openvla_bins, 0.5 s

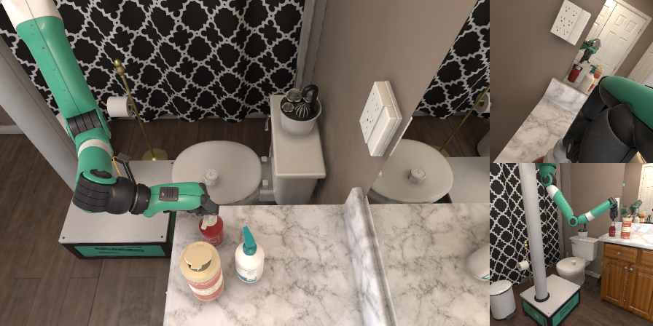R -98 117 846, 36 45 82, 93 -20 -29, 0, tips 29 55 100, 26 61 154, 8 54 93. Camera 1806, -1 -57 -82

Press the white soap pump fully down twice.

129 116 109 128 128 128 0 128 128 128 128 128 128 128 128 128
